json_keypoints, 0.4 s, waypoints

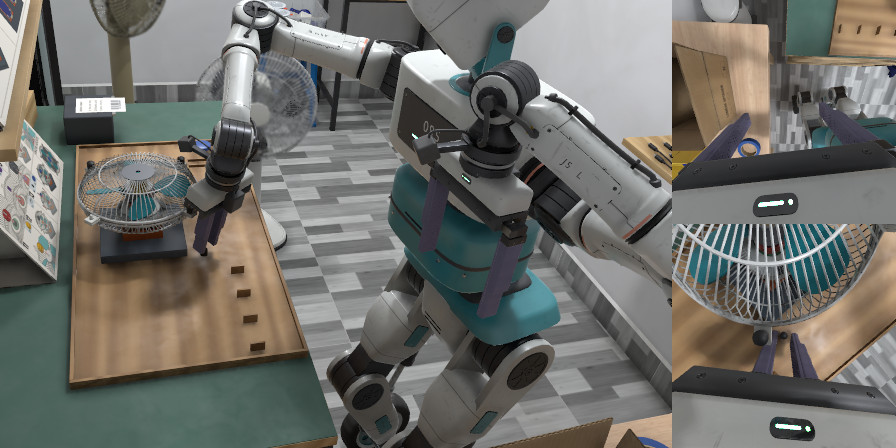R 463 -220 43, 12 -22 -97, -87 -49 0, 24. L 281 279 307, 0 0 -100, 0 -100 0, 128. Base. Camera 788 803 865, -42 -70 -58, -89 45 10
{"right": {"points": [448.3, -194.0, 158.9, 482.0, -209.2, 42.7, 443.8, -230.6, 42.7]}, "left": {"points": [281.1, 278.7, 427.0, 281.1, 204.7, 307.0, 281.1, 352.7, 307.0]}, "base": [0.0, 0.0, 0.000]}

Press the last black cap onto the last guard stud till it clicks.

{"right": {"points": [450.3, -198.3, 142.1, 484.1, -213.3, 25.9, 446.1, -235.0, 25.9]}, "left": {"points": [281.2, 278.5, 427.0, 281.3, 204.5, 307.0, 281.2, 352.5, 307.0]}}
